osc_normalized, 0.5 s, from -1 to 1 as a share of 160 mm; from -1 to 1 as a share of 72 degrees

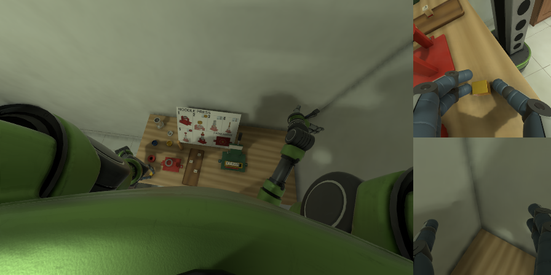R 510 -436 1189, 51 -72 -47, -82 -57 0, 126, tips 0 -75 146, 12 74 147, -12 74 147. L 165 413 791, -10 -71 -69, -84 43 -32, 29, tips 0 24 146, 12 -22 146, -12 -22 146. Base. Head 9 68. Camera 88 9 1809, 37 6 -93, 15 -99 0

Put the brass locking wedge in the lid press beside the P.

[0.000, 0.000, 0.000, 0.000, 0.000, 0.000, -1.00, 0.000, 0.000, 0.000, 0.000, 0.000, 0.000, 0.000, 0.000, 0.000, 0.000, 0.000, 0.000, 0.000, 0.000, 0.000, 0.76, 0.000, -0.046, -0.006, 0.000, 0.027, -0.006, 0.000, 0.038, 0.000, 0.000, 0.000, 0.000, 0.000, 0.000]
